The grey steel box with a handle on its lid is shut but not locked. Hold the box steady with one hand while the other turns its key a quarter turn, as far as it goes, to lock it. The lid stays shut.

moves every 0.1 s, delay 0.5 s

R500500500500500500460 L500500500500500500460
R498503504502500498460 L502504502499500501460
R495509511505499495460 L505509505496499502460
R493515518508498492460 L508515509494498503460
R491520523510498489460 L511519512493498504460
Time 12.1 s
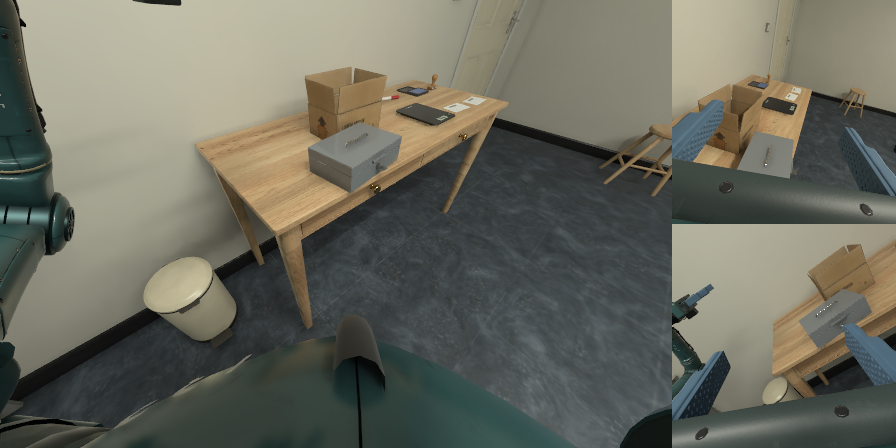C546 R583519301435507576572537559110e619586231 L469494352558507581581505441110e396553300

R489523526511497487460 L513523514491498504460
R489524527512497486460 L513524514490498505460
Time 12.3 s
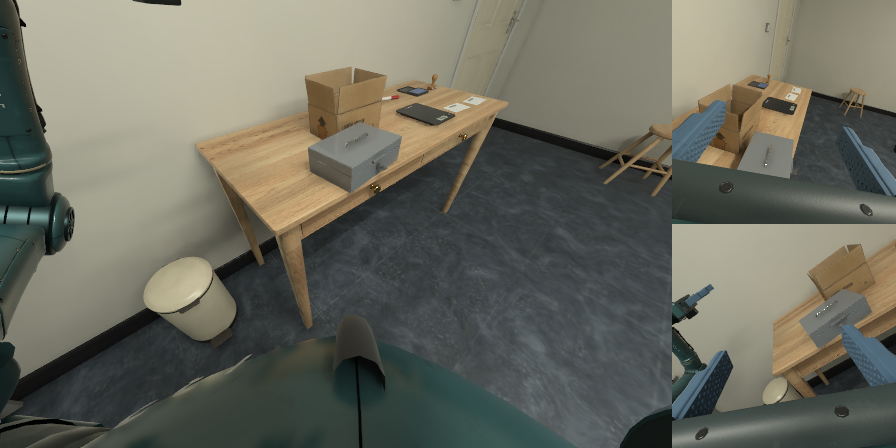C546 R583519301435507576572536559100e619586231 L469494352558508581581505441101e396553300

R490526527513497486460 L513524514490498505460
R491526526513498487500 L513523514491498505460
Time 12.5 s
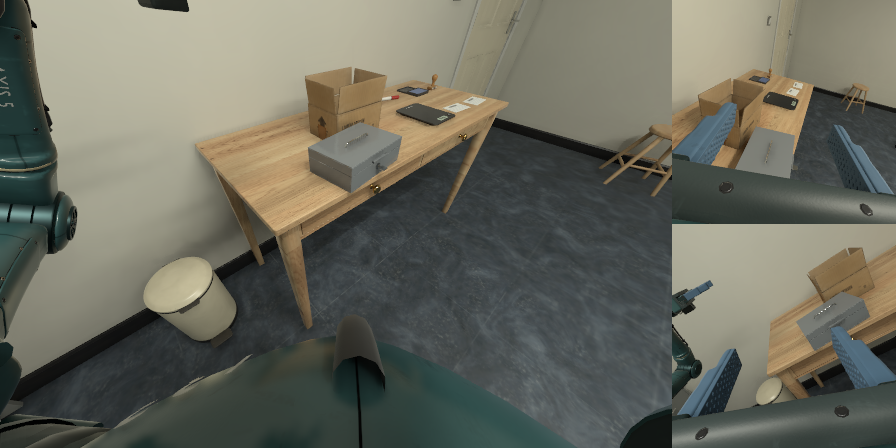C546 R582522304434506575573530561082e618587232 L470497353557512581581504442083e397553301

R491526528513498487500 L513524514491498505460
R490526528512497486500 L512523513491498505466
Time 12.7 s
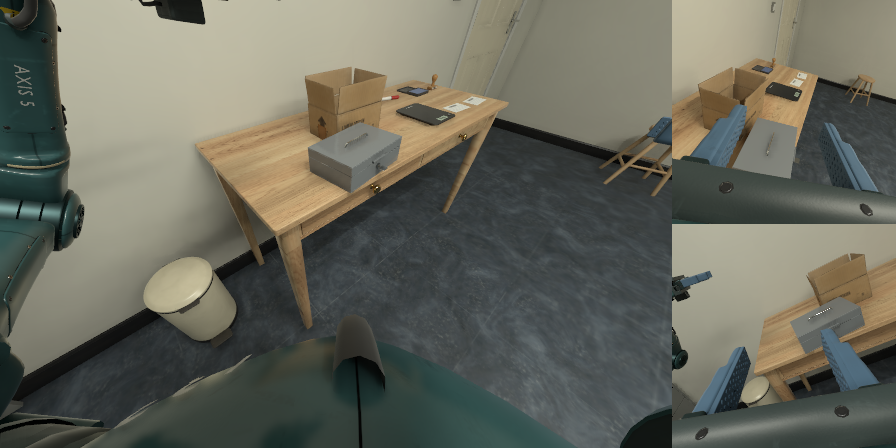C546 R579526309433506574574518565064e616589233 L473502356555518581582504443065e398552302

R490526527512497486500 L512523513491498505500
R491527527512497486500 L513524513490498505500
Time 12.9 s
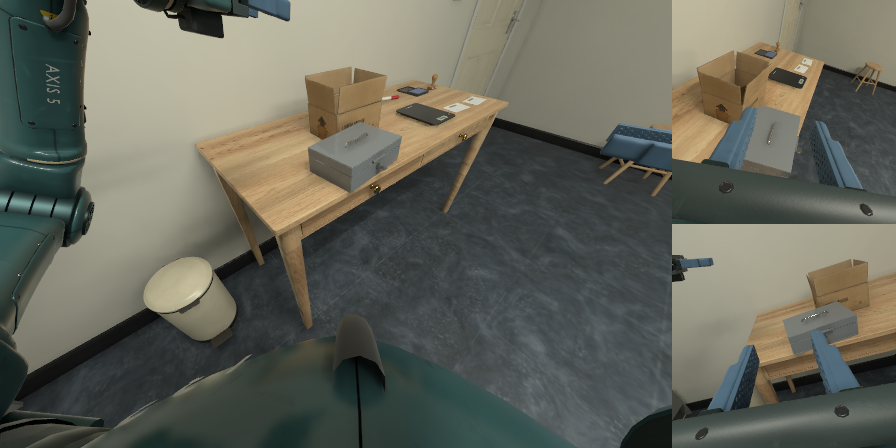C546 R577532315432506573574504568046e614592234 L476507359553527580583502444047e401552304

R491527527513498486500 L513524513490498504500
R490526527513498487500 L513524513491498504500
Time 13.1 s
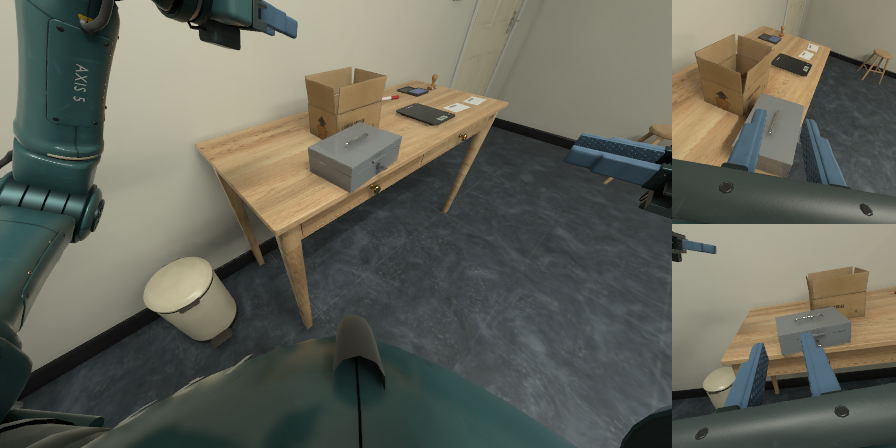C546 R575538322432505573572489569028e611595236 L479512363551534579584502445029e404551306

R490525527512497487500 L512523513491498505500
R490526527512497486500 L512523513491498505500
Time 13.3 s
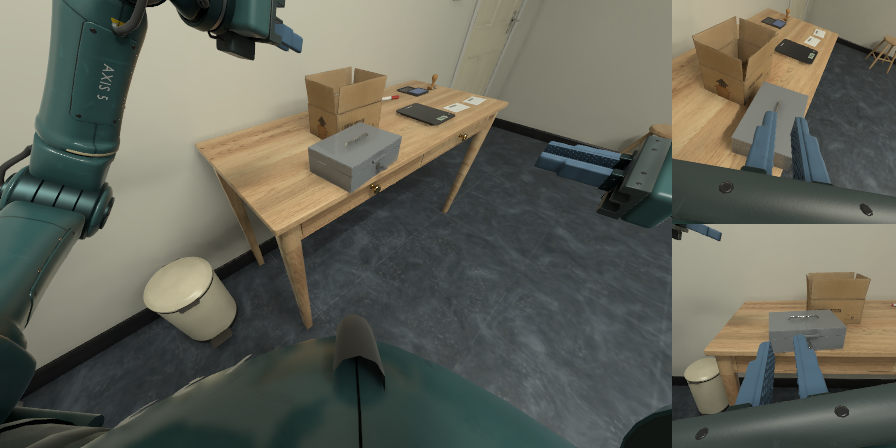C546 R573543328430506572568476569020e609597238 L482517365548541577585501447011e406551307

R490526527513497486500 L513523513491498505500
R489525528513497486500 L513523513491497505500
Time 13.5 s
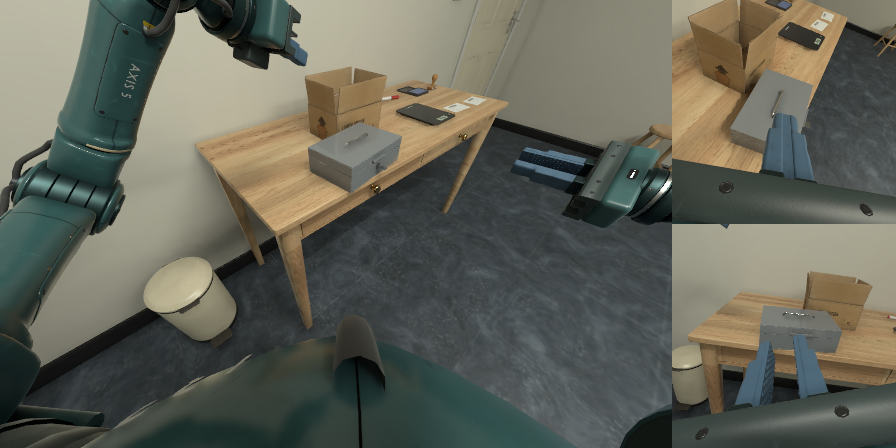C546 R571549334429506571564462567020e607598241 L485523368545549574585500448000e410550309

R489524528512498486500 L513523513491497505500
R488523527512498486500 L512523512491498505500
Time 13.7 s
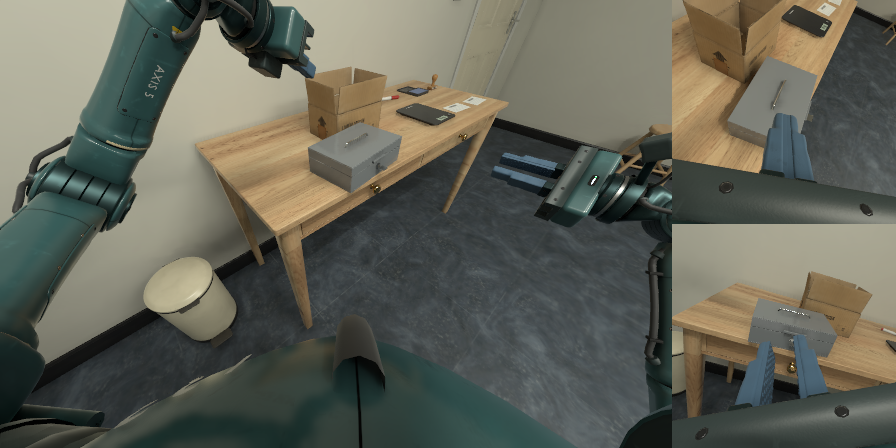C546 R568555340429506570558450564020e604600244 L487528371543556571586499449000e413550310

R487523527513497486500e485503519 L512523512491498505500
R487522527513497487500e484502520 L512523512491498505500
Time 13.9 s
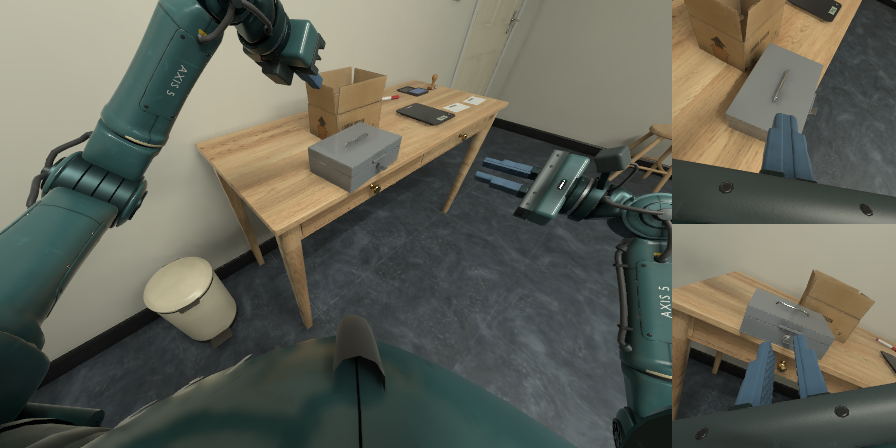C546 R566561346428507569551438560020e602601247 L490533374539562568587499450000e417549312

R486521528512497487500e485500520 L513523512490498505500
R485520527512498486500 L512522512491498504500
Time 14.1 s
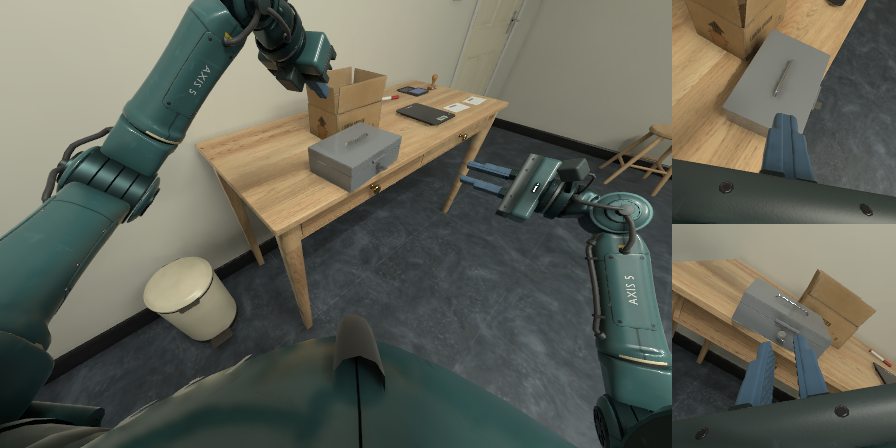C546 R564566352427508568542427554020e599602251 L493538377535568564588499453000e421548313

R484519528513498486500 L512522512491498504500
R483518528513497486500 L513523512491498505500
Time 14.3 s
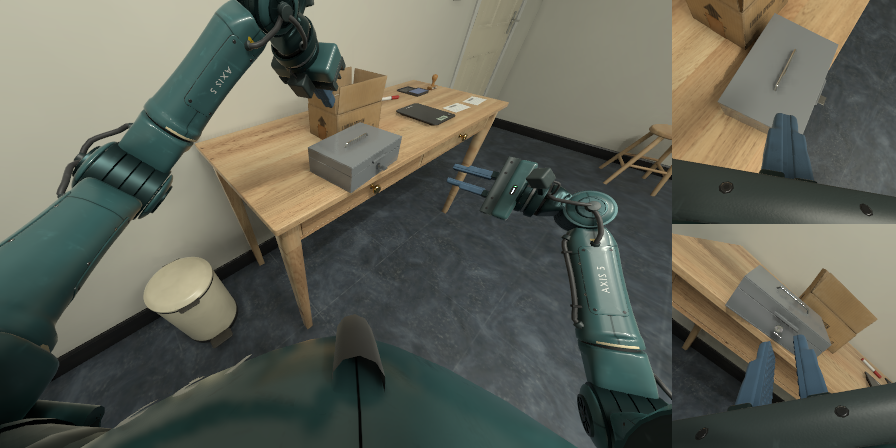C546 R561571359427509567533418547020e596602255 L496543380532574559589499454000e426547314

R483516526512497487500 L513521512492498505500
R484513524511498488500 L511518511492498504500
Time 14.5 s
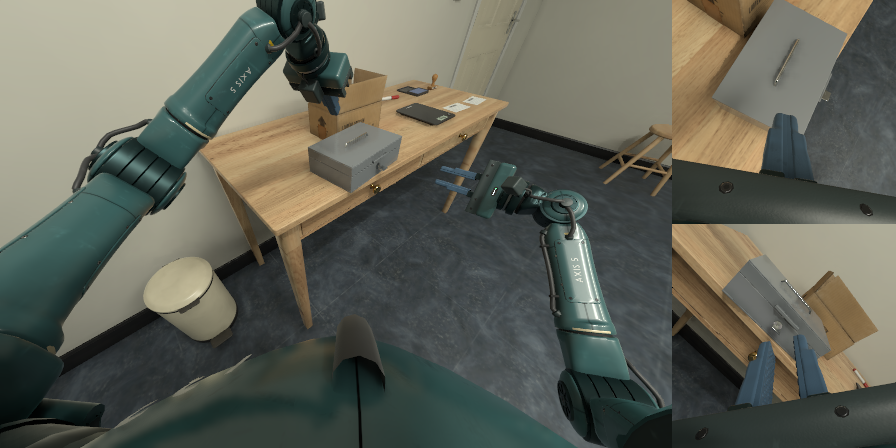C546 R558576365426510567524411539020e593603259 L498549383528580554590499455000e431546315

R486510519509499490500 L508515508494498503500
R491507513506499493500 L506511505496499502500
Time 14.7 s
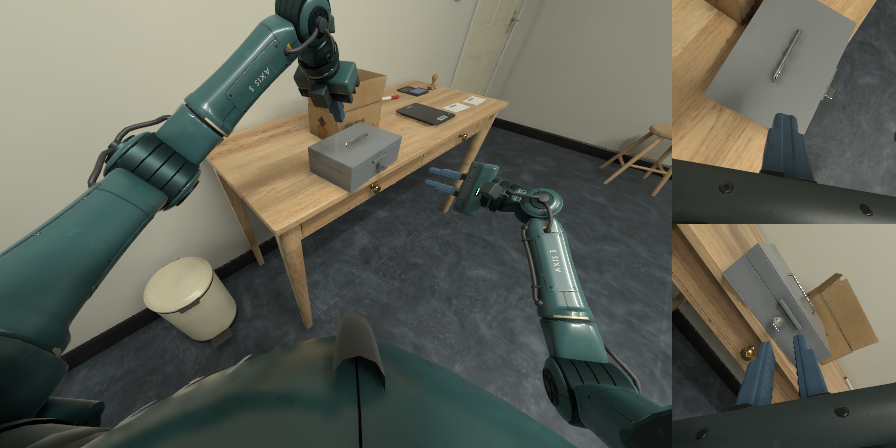C546 R554581371426511566513406531020e590603264 L501554386524584548590499457000e436545316

R495503508 L503506503498499502500
R498501503501500499500
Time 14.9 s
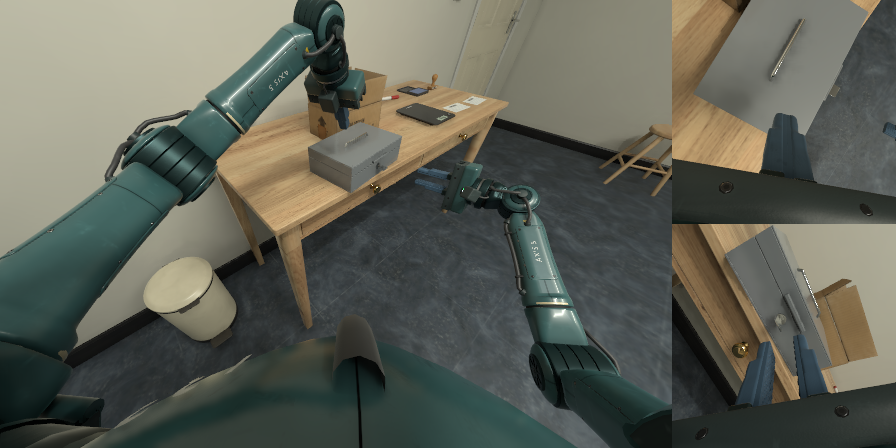C546 R550584377425512565503402522020e586601269 L504559388520588543591499458000e443543316

L500500501500500500500
R500500500
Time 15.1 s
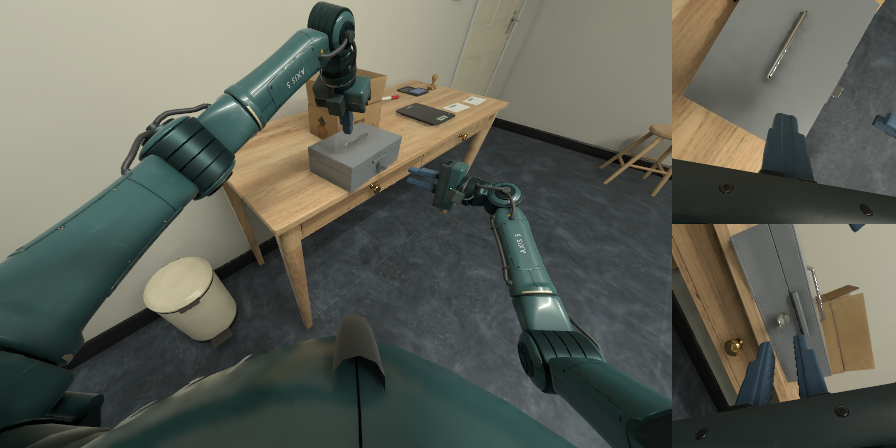C546 R547587382425513565494401513020e583600273 L506563391517591537592499460000e451540316

L500500500
hold
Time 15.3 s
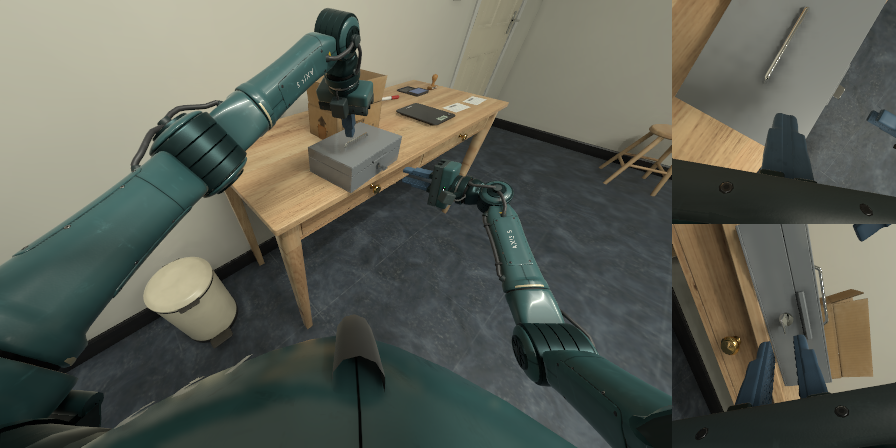C546 R545588385426514565490401510020e582599275 L507565392515592535592500460000e455538315

hold
R497501503 L500504500
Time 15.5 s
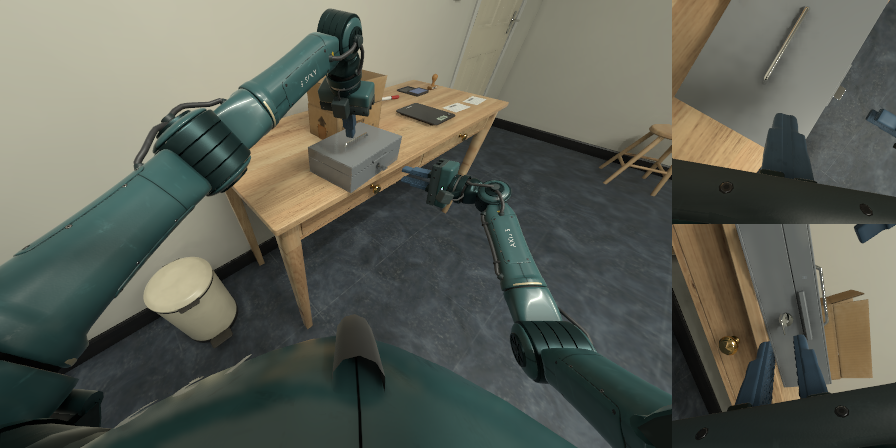C546 R545589385426514565489401509020e581599276 L507565392515593535592500461000e457537315

R491502509 L500510500
R486503514 L500516500
R484503516 L500518500
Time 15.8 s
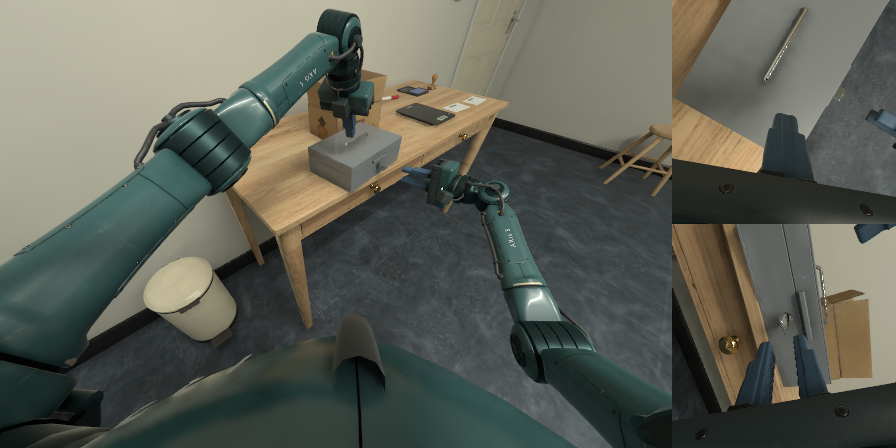C546 R545588385426514566490401509020e581599276 L507565392515593535592500461000e457537315

R484503516 L501518500
R486503514 L501517500
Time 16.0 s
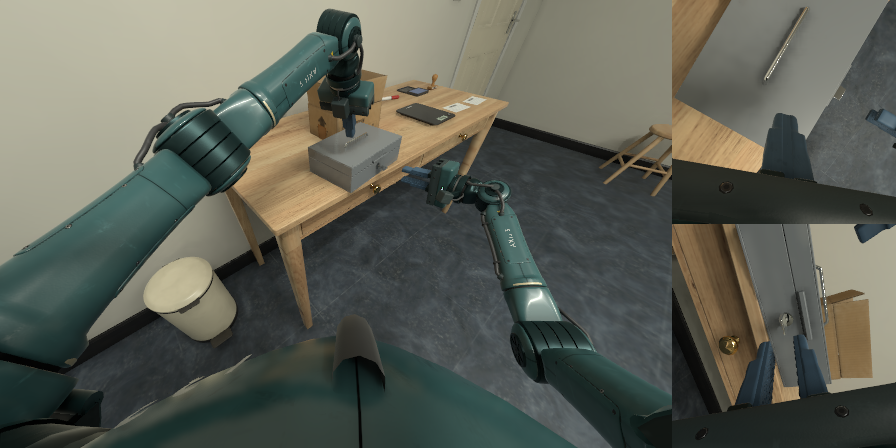C546 R545588385426514566490401509020e581599276 L507565392515593535592500461000e457537315

R488503511 L500515499500501500500
R489502509 L500512500
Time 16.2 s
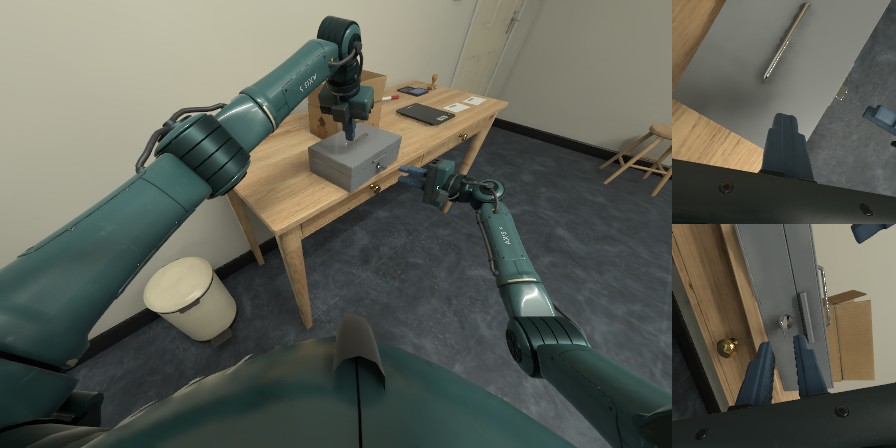C546 R542589388426514565490401509020e580598278 L507568392515593535592500461000e456538315

R492501507 L500509500
R495501505 L500507500
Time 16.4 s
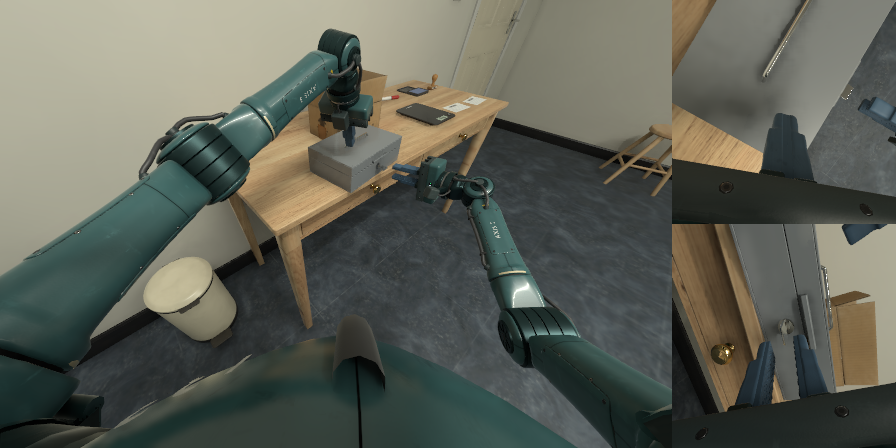C546 R539590392426514565490401509020e577596281 L507572392515593535592500461000e455541315

R497501503 L500504500
hold
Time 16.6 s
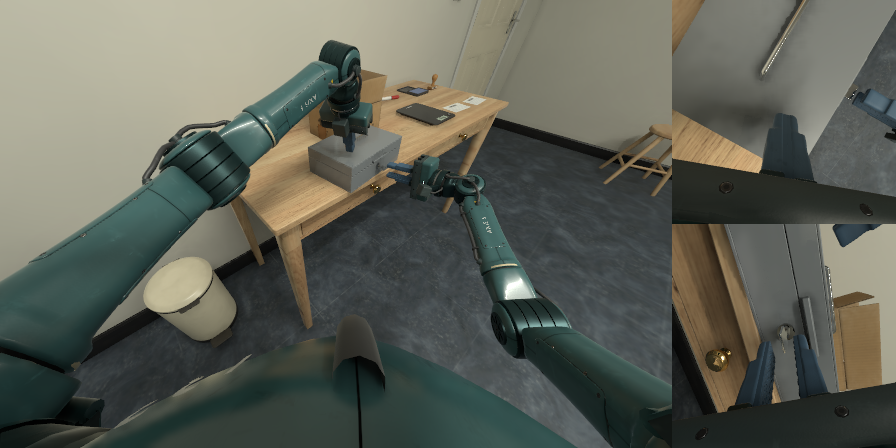C546 R536591394426514565490401509020e575595284 L508576392515593535592500460000e455543315

hold
R500500500500500500480
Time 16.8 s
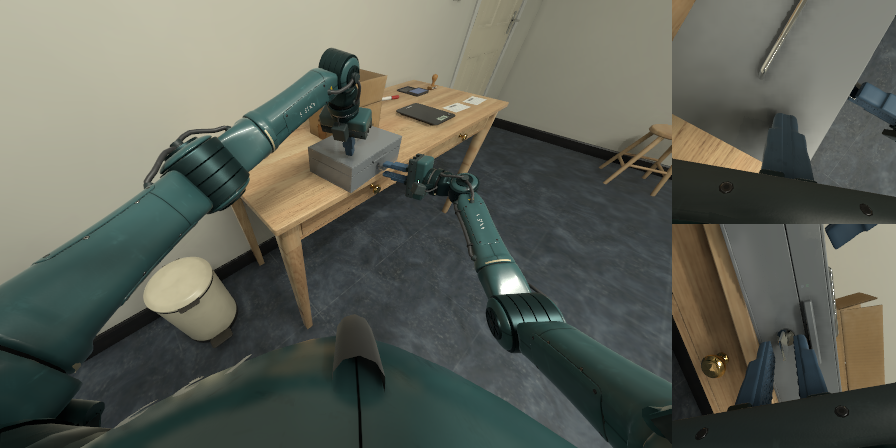C546 R533591396426514566490401509020e573594285 L508578392515592535592500460000e454545315

hold
hold
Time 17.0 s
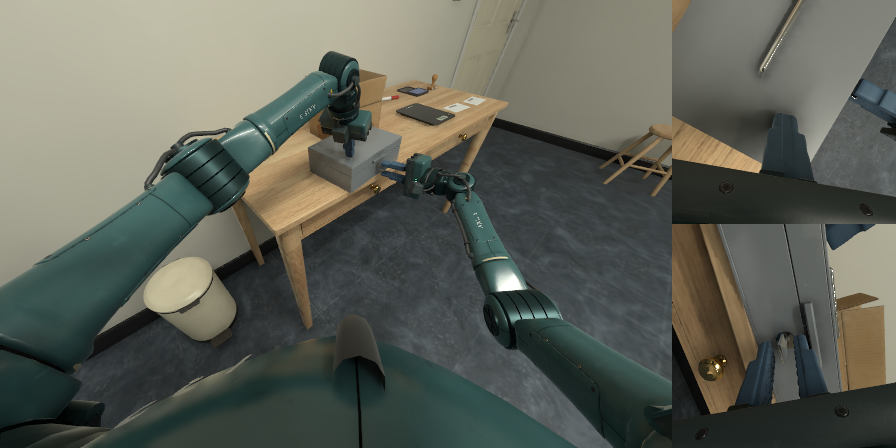C546 R532591397426514566490401509020e572593287 L508578392515592535592500460000e454546315

hold
hold
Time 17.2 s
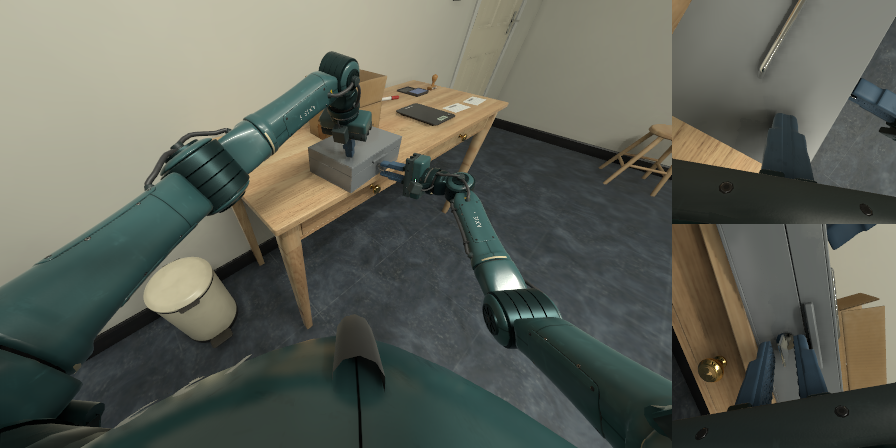C546 R532591397426514566490401509020e572593287 L508578392515592535592500460000e454546315

R500500501494502504500
R500500501485503512500
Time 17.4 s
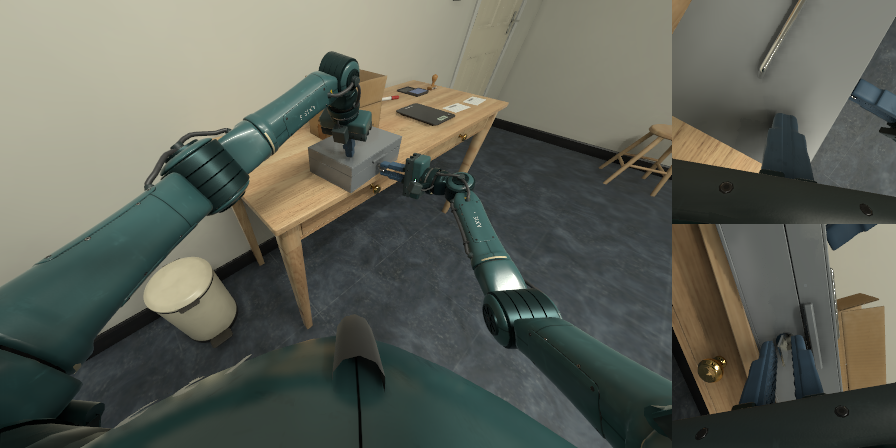C546 R532591397426514566490401509011e572593287 L508578392515592535592500460000e454546315

R501500500476505519500e497500500
R501500500469506525500
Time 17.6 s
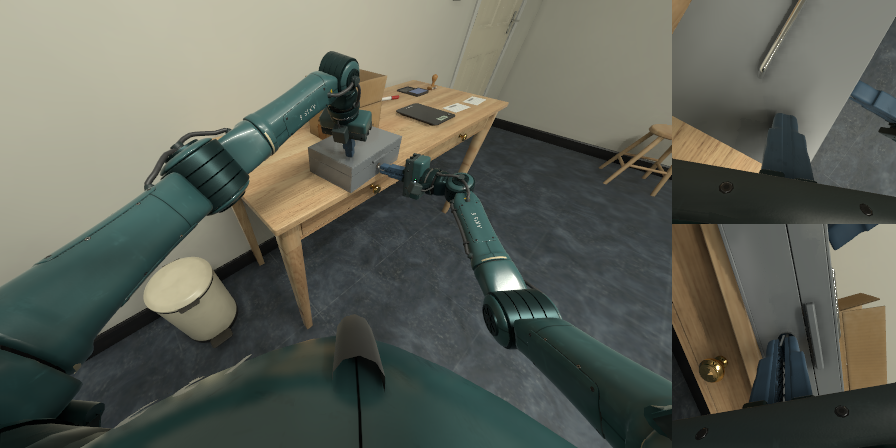C546 R532591397426513566490401509004e572593287 L508578392515592535592500460000e454546315

R501500500466506528500
R501500500465507530500
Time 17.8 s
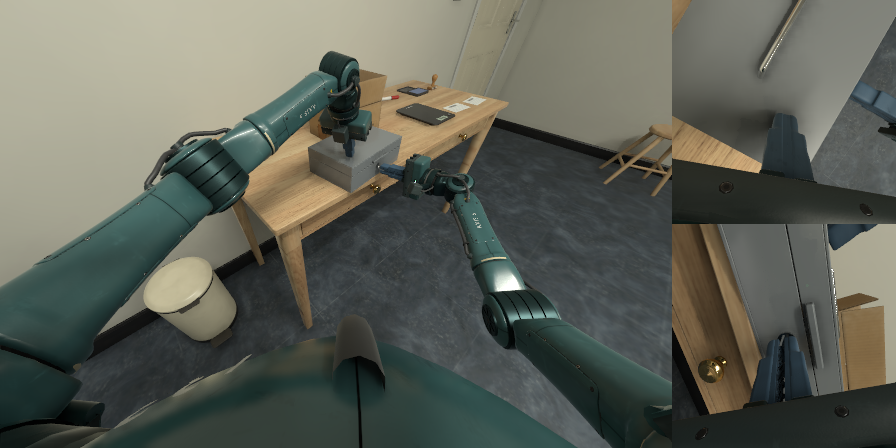C546 R532591397426513566491401510004e572593287 L508578392515592535592500460000e454546315

R501500500464507529500
R500500500464506529500
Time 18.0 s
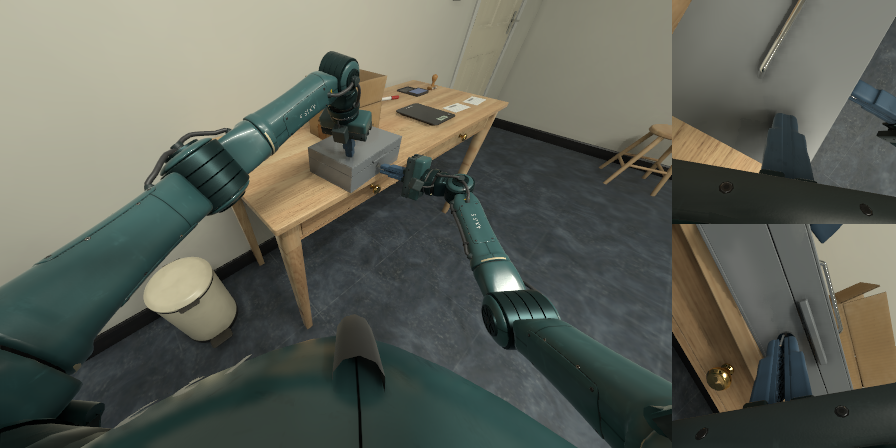C546 R532591397426512566504403523004e571593286 L508578392515592535592500460000e454546315

R500501500468505527500
R500501500473504523500e497500502
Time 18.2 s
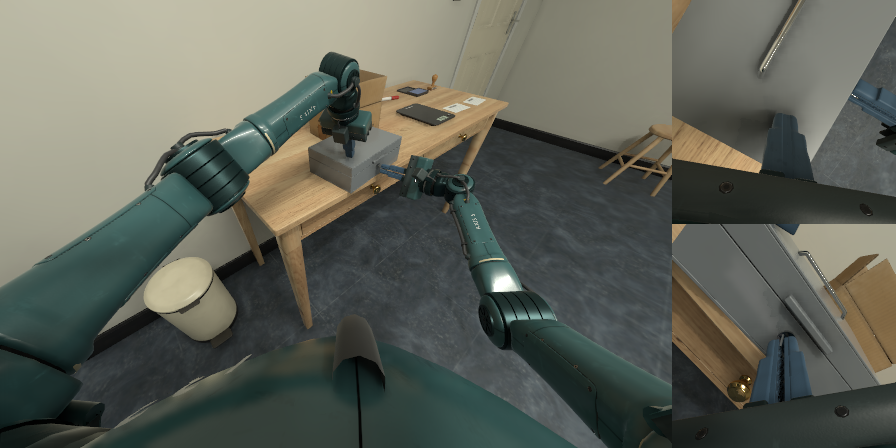C546 R532591397426512566526414545003e570594286 L508579392515592535592500460000e454546315

R500501500480502517500
R500501500486502511500
